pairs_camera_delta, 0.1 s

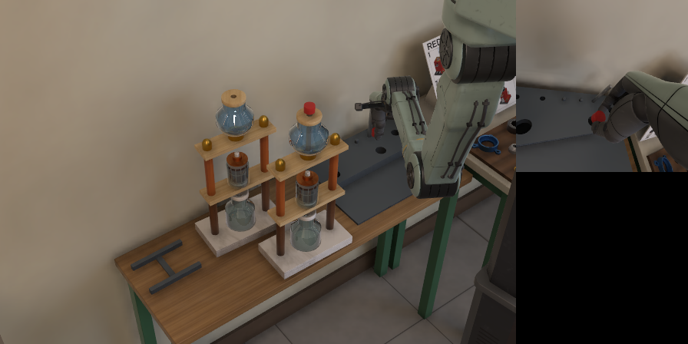R 336 -119 2110, 2 73 69, -2 -69 73, 9, tips 20 37 148, 21 77 150, 8 54 76, -13 51 68. Base. Camera 1509, -2 -73 -68

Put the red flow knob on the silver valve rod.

position x=-1 y=-38 z=+15 rotation rx=+0.2 ry=+6.6 rz=+6.1 grip=-9 thumb thumb_x=+2 thumb_y=+12 thumb_z=-3 index index_x=+2 index_y=-11 index_z=-3 middle middle_x=+0 middle_y=-1 middle_z=+1 ring ring_x=+0 ring_y=-1 ring_z=+0
